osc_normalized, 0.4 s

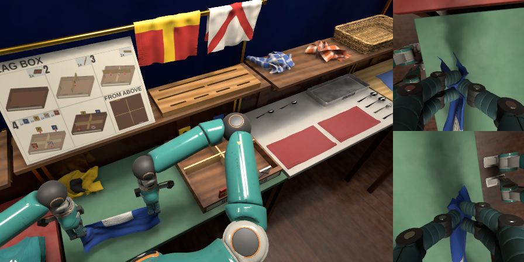R 367 -93 956, 0 1 -100, -99 15 0, 0, tips 0 -5 145, 12 9 146, -12 8 146. L 405 151 955, 1 -1 -100, 99 -15 1, 0, tips 0 7 144, 12 -5 145, -12 -5 145. Base. Camera -85 -11 1795, 61 -35 -71, -48 -88 2

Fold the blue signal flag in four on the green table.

[-0.195, 0.120, -0.082, -0.002, -0.003, -0.338, 1.00, 0.000, 0.000, 0.000, 0.000, 0.000, 0.000, 0.000, 0.000, 0.000, 0.122, 0.037, -0.078, 0.010, -0.004, -0.340, 1.00, 0.000, 0.000, 0.000, 0.000, 0.000, 0.000, 0.000, 0.000, 0.000, 0.000, 0.000, 0.000]
